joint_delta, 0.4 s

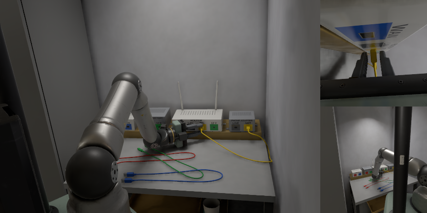R joints -45 70 -3 81 68 -76 -115, 669 317 62, 94 -35 1, 0 1 100, 24. Torso joints 515. Base. Camera -162 -590 621, 54 77 -34, 80 -60 -10

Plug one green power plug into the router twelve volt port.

R498497500508497500505500 B500500500
